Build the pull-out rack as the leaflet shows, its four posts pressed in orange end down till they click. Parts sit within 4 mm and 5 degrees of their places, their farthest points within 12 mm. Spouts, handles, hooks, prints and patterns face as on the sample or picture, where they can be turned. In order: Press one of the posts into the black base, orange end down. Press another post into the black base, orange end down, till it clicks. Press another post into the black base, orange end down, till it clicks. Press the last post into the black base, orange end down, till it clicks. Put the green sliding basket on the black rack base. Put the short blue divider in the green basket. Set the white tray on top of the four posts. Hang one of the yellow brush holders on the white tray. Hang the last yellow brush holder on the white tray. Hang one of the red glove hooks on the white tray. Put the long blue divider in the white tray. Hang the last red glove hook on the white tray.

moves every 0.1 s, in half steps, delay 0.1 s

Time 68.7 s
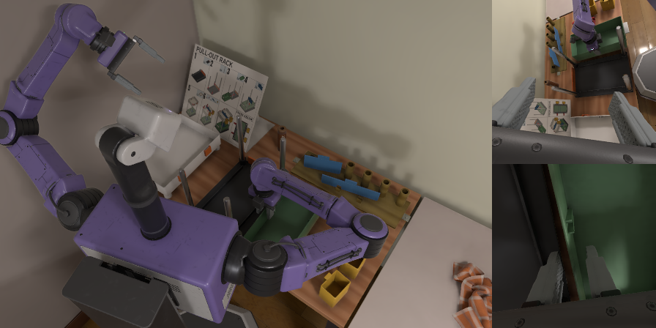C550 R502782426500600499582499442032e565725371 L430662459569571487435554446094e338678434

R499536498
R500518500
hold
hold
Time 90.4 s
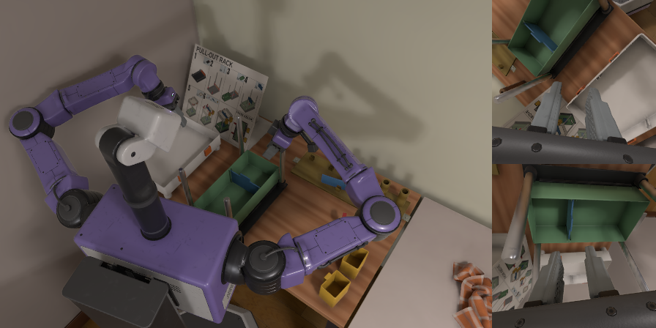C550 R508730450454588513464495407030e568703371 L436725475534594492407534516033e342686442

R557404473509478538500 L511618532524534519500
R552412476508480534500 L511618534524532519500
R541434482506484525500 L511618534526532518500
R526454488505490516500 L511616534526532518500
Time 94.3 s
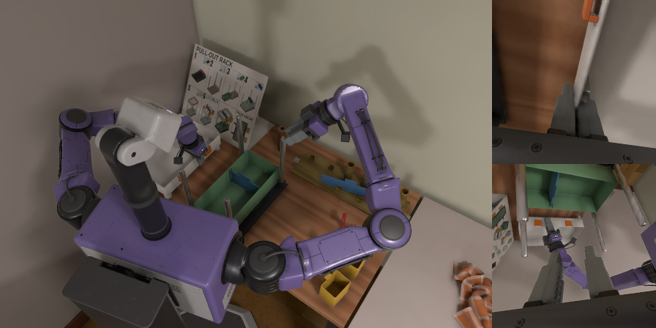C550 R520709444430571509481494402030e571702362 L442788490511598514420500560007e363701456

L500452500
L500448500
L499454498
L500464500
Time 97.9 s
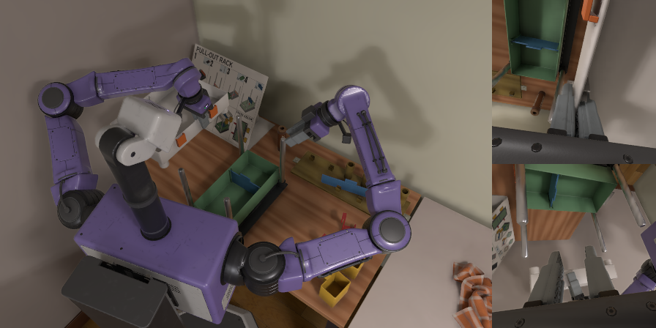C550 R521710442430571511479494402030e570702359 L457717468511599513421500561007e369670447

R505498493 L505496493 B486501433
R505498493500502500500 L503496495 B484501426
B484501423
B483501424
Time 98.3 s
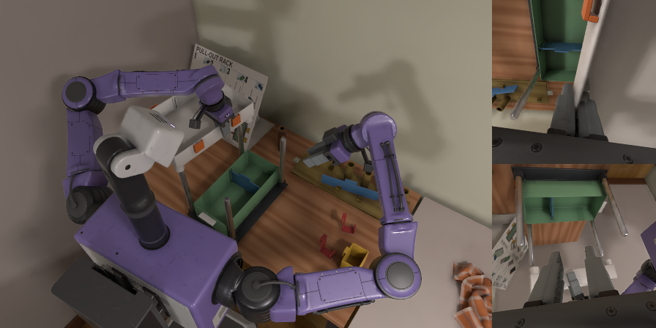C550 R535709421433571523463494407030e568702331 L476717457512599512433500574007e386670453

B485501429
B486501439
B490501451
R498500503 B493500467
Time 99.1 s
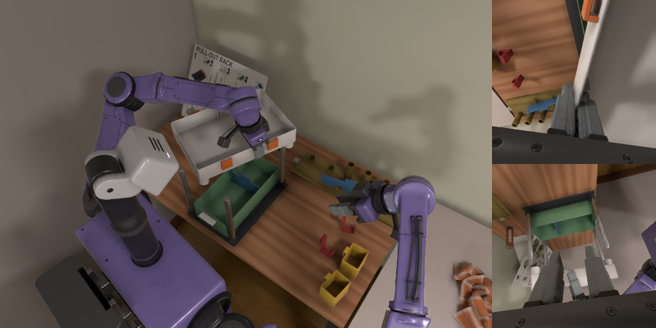C550 R546709385442571539439494421030e555702290 L499717436515599508454500589007e410670455

hold
hold
hold
hold
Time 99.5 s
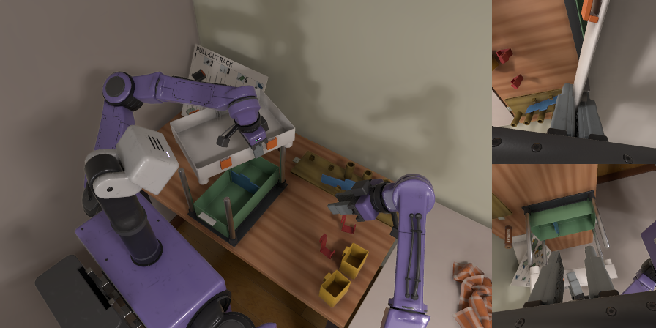C550 R546709386441571539440494420030e555702291 L498717436515599508454500589007e410670455

L502496501504496502500
L504496502504490502500
L510494503504478502500
L515494506504470502500
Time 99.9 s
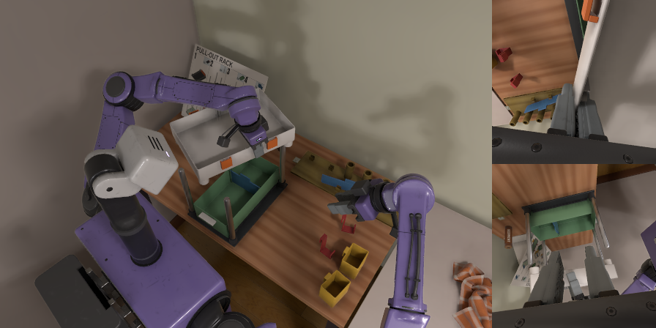C550 R546709386441571539440494420030e555702291 L499717437515599509452500588007e410670455

L518492509504462502500
L520492510504460502500
L520494510504462502500
L516498508504468502500
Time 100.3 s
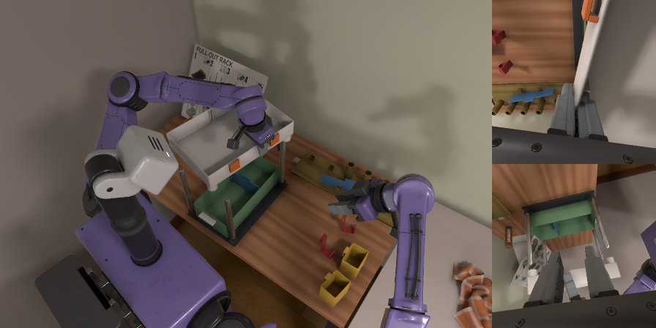C550 R546709386441571539440494420030e555702290 L502716438512598512435499576007e414668453

L512506506504476502500
L507512504502484501500
L504518502501490503500
L500520500
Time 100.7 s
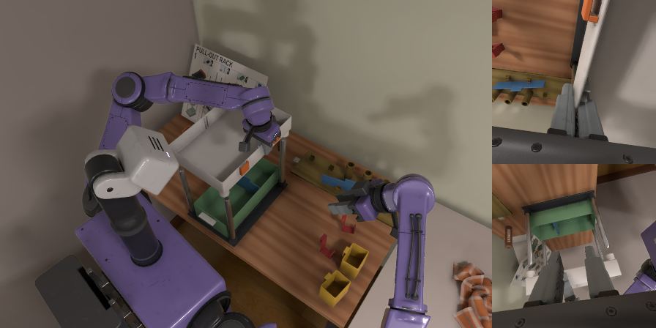C550 R546709386441571539440494420030e555702290 L505717439510598515423499563007e418668452

L498516499
L498510499
hold
hold
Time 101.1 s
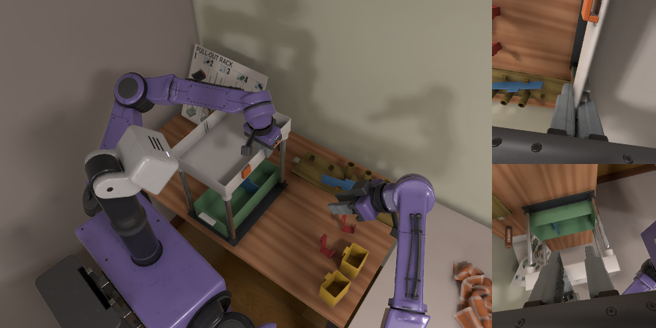C550 R546709386441571539440494420030e555702290 L505720439510598515421499562007e418669452

hold
L498498499
hold
L496498498
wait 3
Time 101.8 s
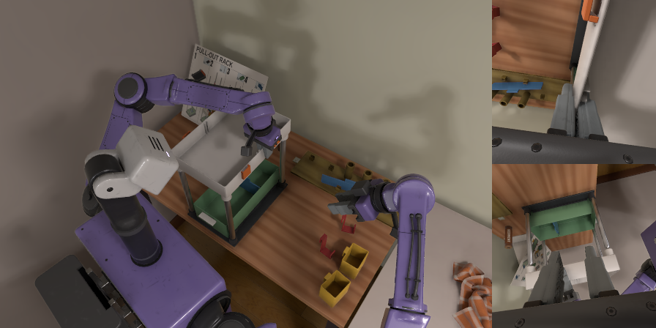C550 R546709386441571539440494420030e555702290 L505721439510598515421499562007e418669453

L498500499
L498504499
L498512499
L498518499
L498522499
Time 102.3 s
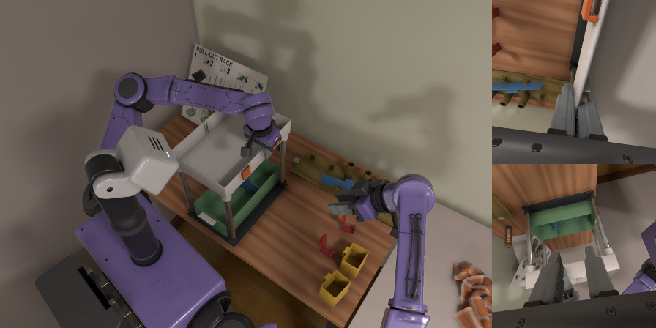C550 R546709386441571539440494420030e555702290 L505721439510598515422499562007e418670453

L498524499
L498524499499500502500
L499524497499500497500
L498522499
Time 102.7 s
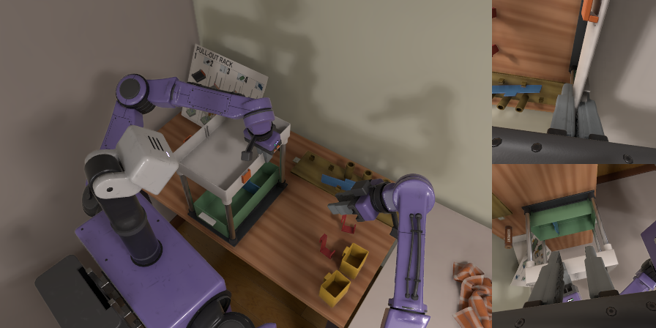C550 R546709386441571539440494420030e555702290 L505726439510598514421499562007e418672454

L501518498497500496500
L500510500
hold
hold
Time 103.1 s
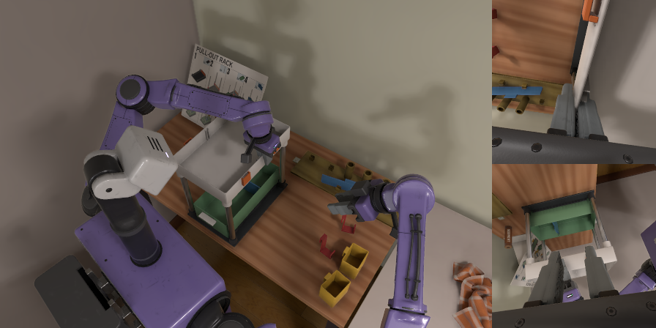C550 R545709386441571539440494420030e555702290 L504728439511598513421501562007e418673455

hold
L500508500500500500500
L498506499501500503500
L497504501503500504500
L497502501503500504523
hold
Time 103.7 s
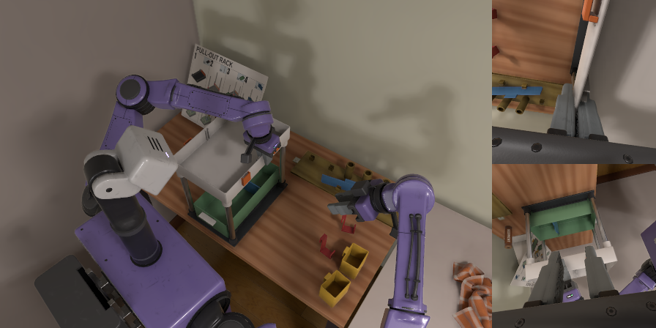C550 R546709386441571539440494420030e555702290 L504728439511598514421500562007e418673455

hold
hold
R500502500 L498496499
R504514497497500496500 L499486497
R510534494494500490500 L497472494
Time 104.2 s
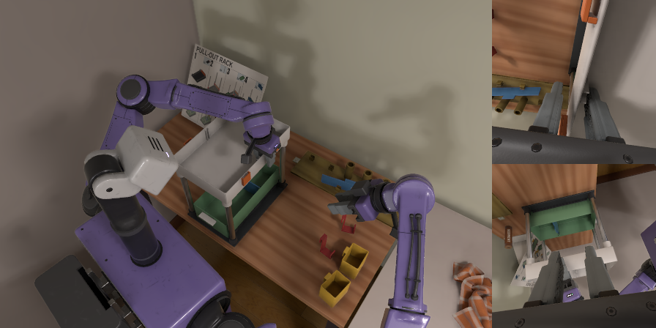C550 R546709386441571539440494420030e555702290 L504728439510598514421499562030e418672454

R519568490486500479500 L493444492
R528596485482498470500 L487422491498498499500
R535618480476498463500 L473408495497496496500
R539626477476498460500e501520498 L455412504492492494500
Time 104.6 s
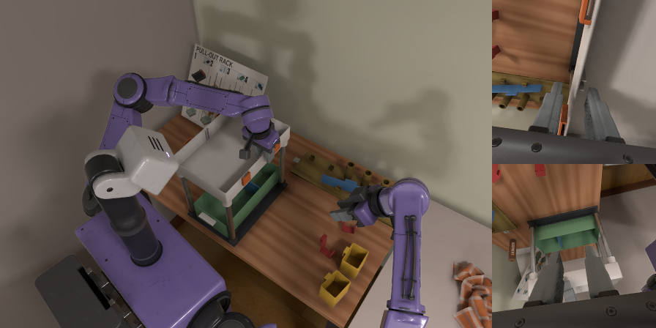C550 R548719385448579534440495420030e555703290 L503720438510598514421499562030e417669453

R539630477474500459500e502524501 L430424518488488489500
R538630479472500458500e503528504 L410436530483482485500
R538628479472500458500e499524506 L394446540480480483500
R538626479472498458500e502526510 L385450544479478480500e412526513
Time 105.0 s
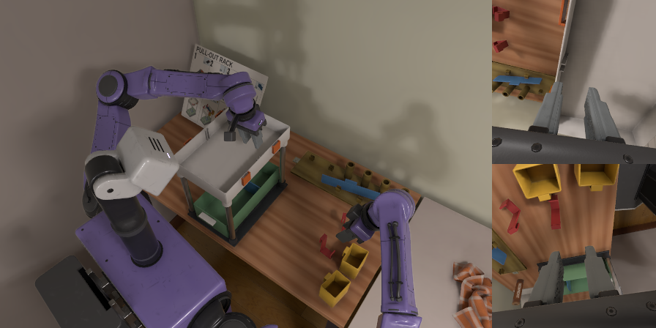C550 R555741381468593520439497420030e555707289 L493706440515598509418507557030e404667454

R538618479476498460500e502526514 L382450545477478479500
R535608480478498464500e501526512 L385450544477476479500
R527584483483500471500 L388456543479478480500
R517556489488500480500 L398458540481480484500
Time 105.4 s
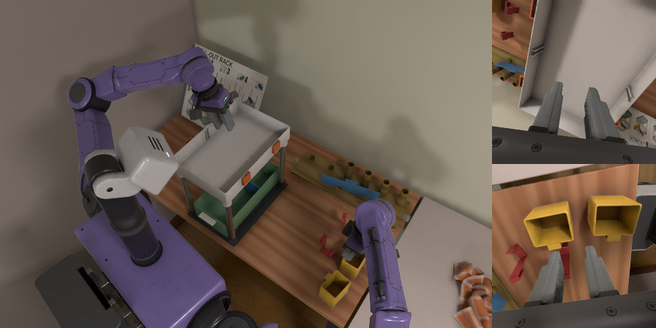C550 R562762377491599505440499420030e555712291 L473697447527596499413525543030e381675456

R510528494 L422468529486484488500
L449478521488488492500
L474490511
hold
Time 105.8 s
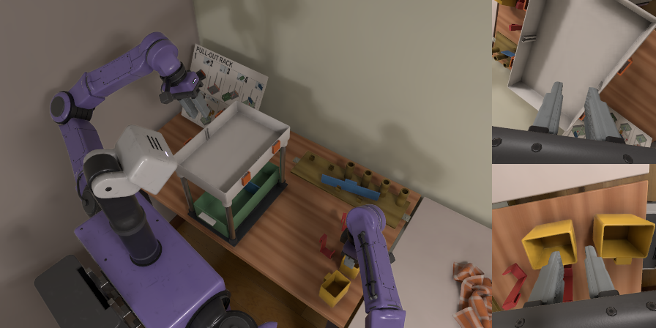C550 R564770376500600500440500420030e555713292 L459691453536593493412536531030e367684455

hold
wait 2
R500500500
R500502500
R500508500
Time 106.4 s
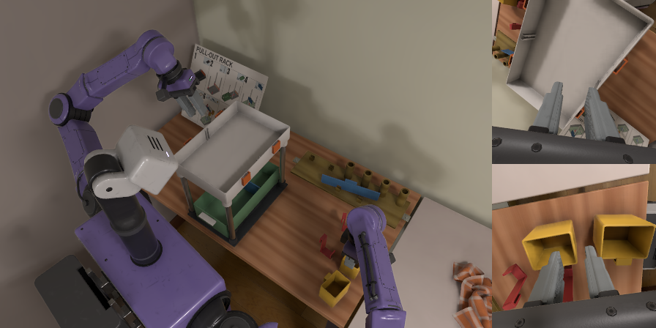C550 R564770376500600500440500420030e555713292 L457691454536593492412537530030e366685454

R500518500
R500530500
R500542500
R500552500
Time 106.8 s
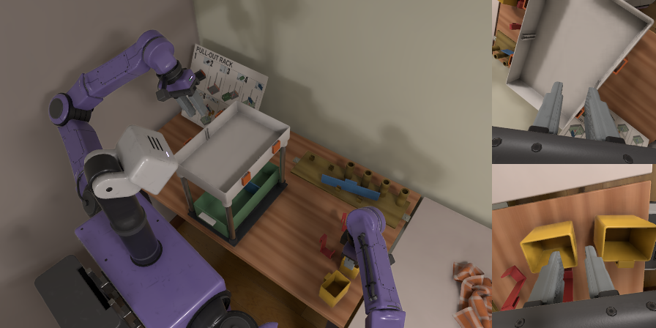C550 R564772376500600500440500420030e555714292 L457691454536593492412537530030e366684454

R500556500
R500554500e497528505
R500544500501500498500e497522501
R500532500e497518501
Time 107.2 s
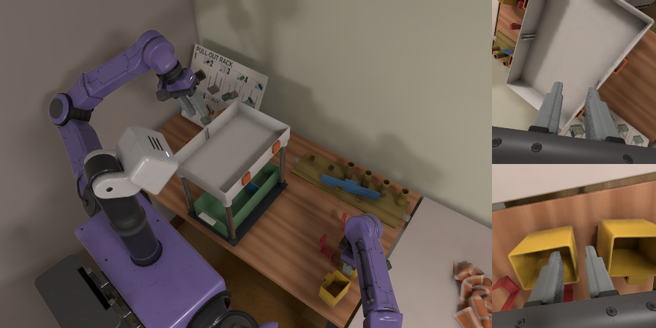C550 R564782376500600500440500420030e555717293 L457691454536593492412537530030e366685454

R500518500
hold
hold
hold
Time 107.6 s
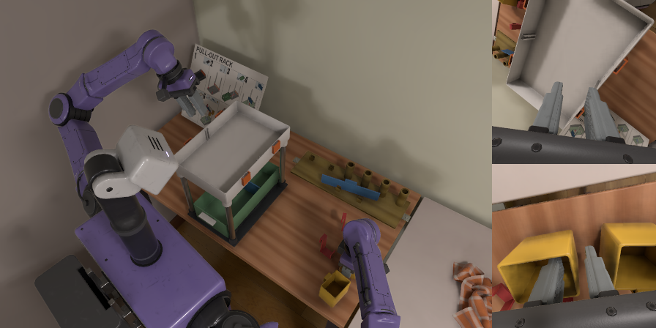C550 R564786376500600500440500420030e555719293 L457691454536593492412537530030e366684454

R500498500500500500470
hold
hold
R500500500
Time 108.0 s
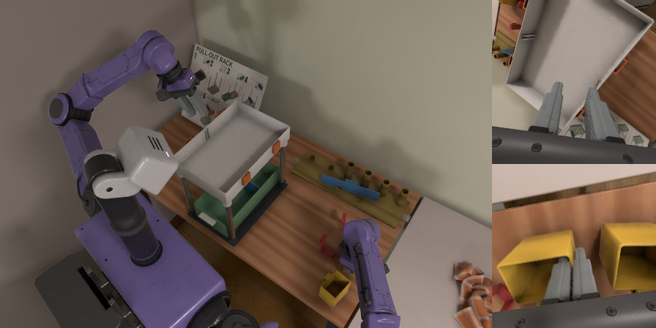C550 R564786376500600500440500420006e555719293 L457691454536593492412537530030e366685454

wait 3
R500494500
R500486500
R500472500
R500460500
R500452500
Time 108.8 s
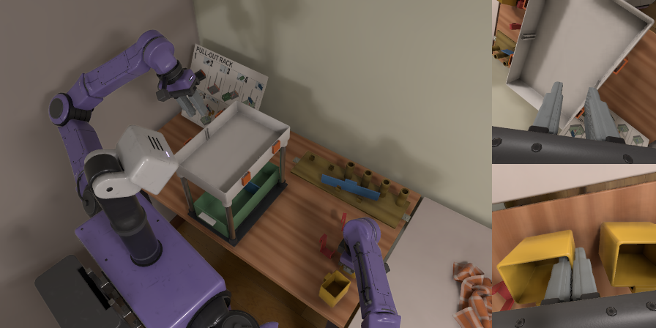C550 R564784376500600500440500420006e555719293 L457691454536593492412537530030e366684454

R500452500
R500464500
R500476500
R500488500
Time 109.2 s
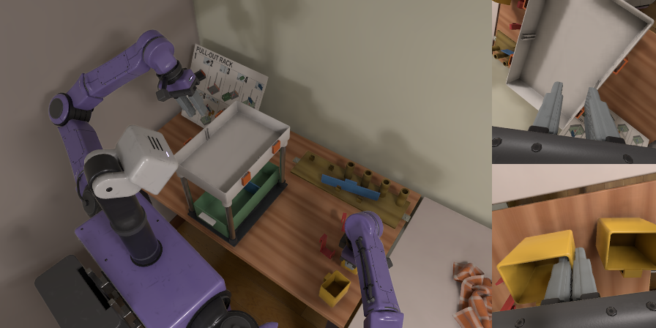C550 R564776376501600500440500420006e555715292 L457691454536593492412537530030e366684454

R500494500
hold
hold
R489490503
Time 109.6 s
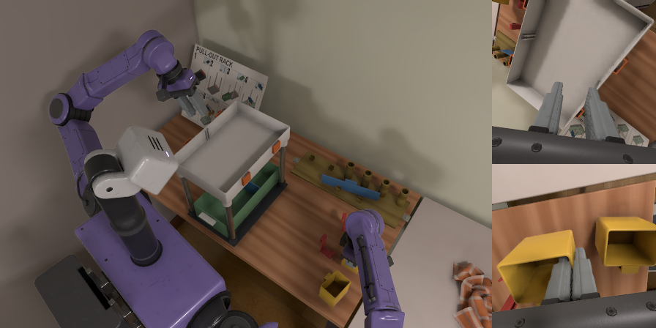C550 R564775376500600500440500420006e555715293 L457691454536593492412537530030e366684454

R475478509
R450454519e503488515
R430436527e505480525
R413420534e506474537
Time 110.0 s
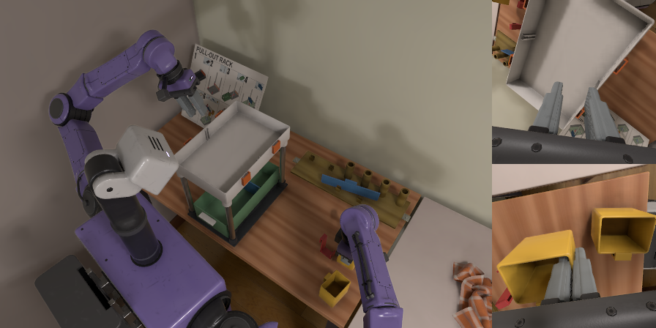C550 R559770378501600500440501420006e556713293 L457691454536593492412537530030e366685454

R406414537
R404410538
R404412538499502502500
R404412538
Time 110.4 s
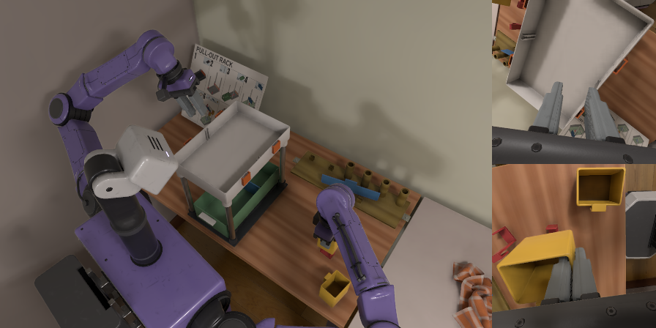C550 R545757383501600500440501420006e556708300 L457691454536593492412537530030e366684454

R404412538e494446564
R402410537
R402410537
R402410537
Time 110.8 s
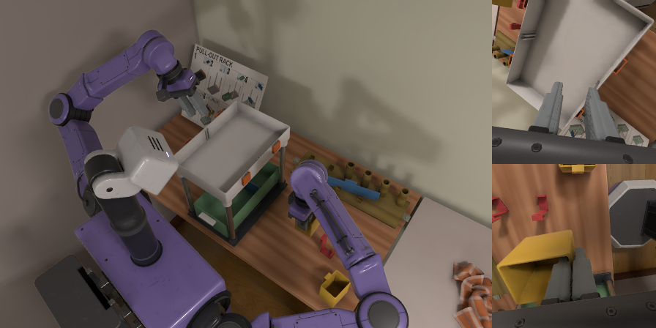C550 R526740391500600500439500421006e556698311 L457691454536593492412537530030e367685454

R405412536e469428565
R404412538502502501500e461430566
R405412536e455434565
R407418535e451434560
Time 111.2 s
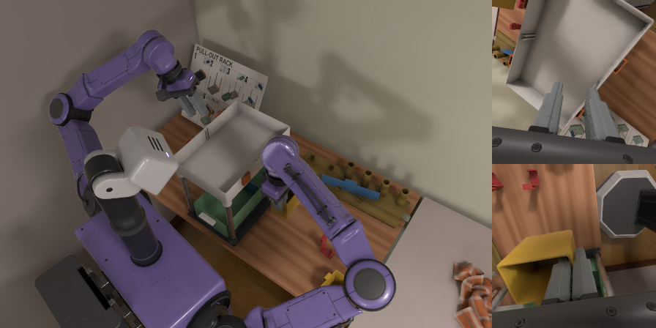C550 R510724397500600500439500421006e550685323 L457691454536593492412537530030e367685454

R415430533e451444556
R429454528
R447480524
R465506516
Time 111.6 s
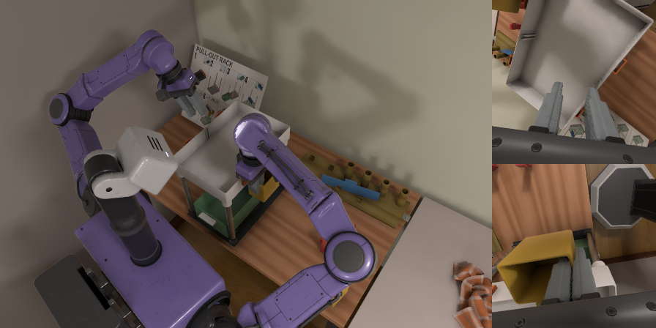C550 R495713403500600500438500421006e542674333 L457691454536593492412537530030e367685454

R480522512
R489526508
R495520504
R496510503
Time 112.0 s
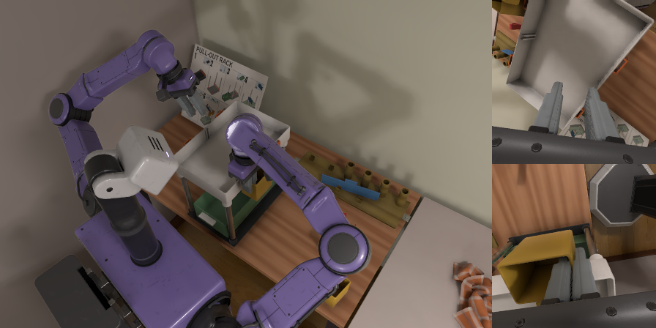C550 R492716405500600500438500421006e540674337 L457691454536593492412537530030e367685454

hold
hold
R501500498
hold
hold
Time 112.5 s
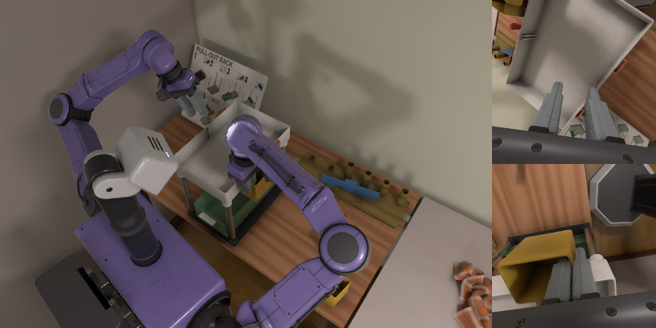C550 R491717405500600500438500421006e540675337 L457691454536593492412537530030e367685454

R497502501
R496504503
R494510503
R496514503
R497518501502500501500
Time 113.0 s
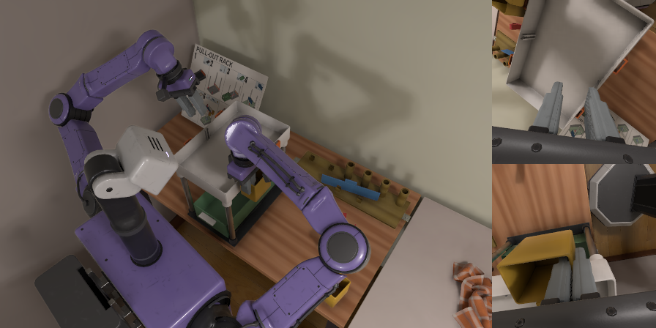C550 R491718405500600500438500421006e540675338 L457691454536593492412537530030e367685454

R500520500e507518504
R500526500e509522505
R500530500e508524506
R500530500
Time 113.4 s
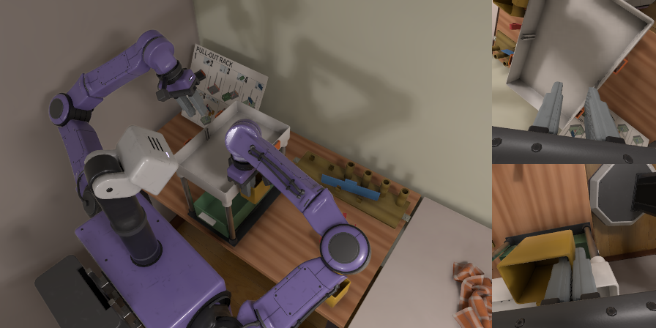C550 R491722405500600501438501421006e541678338 L457691454536593492412537530030e367685454

R500524500
R500516500
hold
R499502497
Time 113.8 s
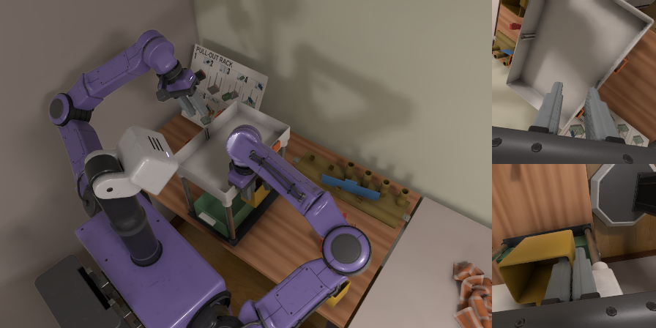C550 R491726406500600501438501421006e542680339 L457691454536593492412537530030e367685454

hold
hold
R500500500498500499524
hold
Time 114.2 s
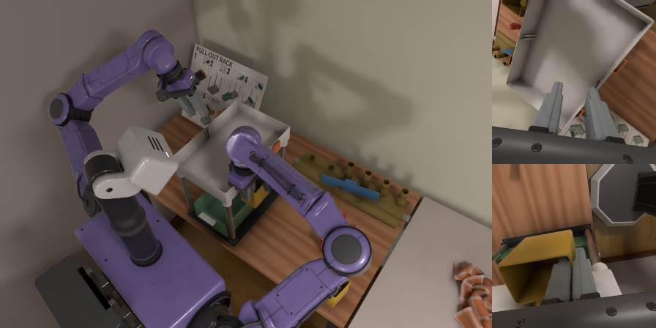C550 R490726405500600501438501421006e542680339 L457691454536593492412537530030e367685454

hold
hold
hold
R501490498
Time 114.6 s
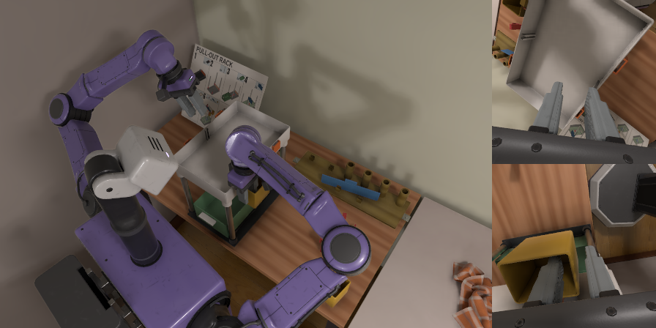C550 R490726405500600501438500421030e542680339 L457691454536593492412537530030e367685454

R501476498
R501450498
R505432496e490466488
R515430485
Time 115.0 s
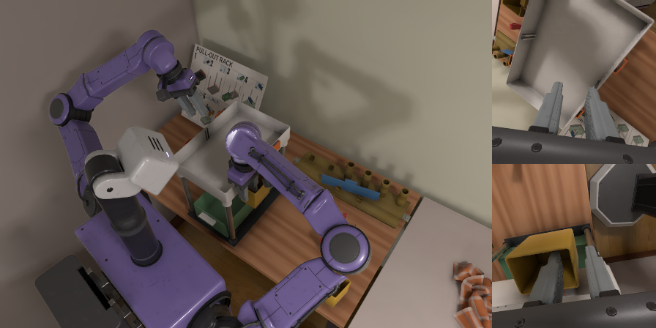C550 R491723405500600501438500421030e541678338 L457691454536593492412537530030e367685454

R529444470500502500500
R547468452500504500500
R564492437500506500500e537506425
R574514428500508500500e544524415
